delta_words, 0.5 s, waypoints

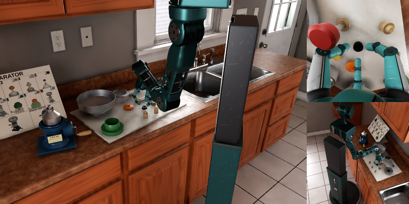R -45 698 1329, 0 100 0, -30 0 -95, 44, tips 0 -31 152, 26 15 152, -26 15 153. Base. Camera 752, 0 46 89, 100 -1 0

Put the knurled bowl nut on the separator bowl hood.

R left 1 down 26 near 1 tipaway 0 close 1t500500500i500500500m500500500 B500500500
